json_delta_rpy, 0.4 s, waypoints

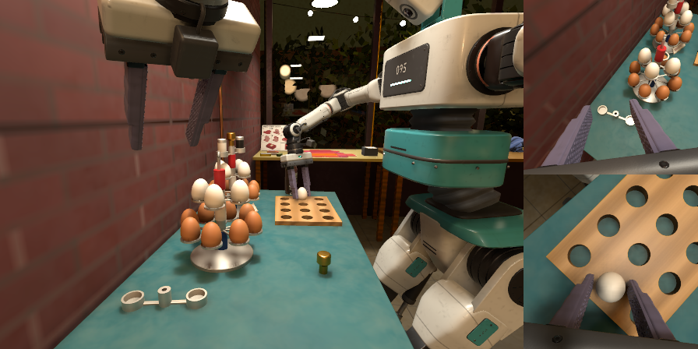R 329 -356 32, -14 21 -97, 84 54 0, 53. L 608 347 316, 38 -60 -71, -84 -54 0, 59. Base. Camera 483 698 339, 1 -98 -21, -100 0 -1

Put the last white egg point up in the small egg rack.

{"right": {"position": {"x": 0.1, "y": 0.1, "z": -0.4}, "grip": 0.30}, "left": {"position": {"x": 0.7, "y": -0.1, "z": 0.2}, "rotation": {"roll": 0.1, "pitch": -0.1, "yaw": -0.5}}, "base": {"forward": 0.6, "left": 0.5, "turn_left": 0.0}}
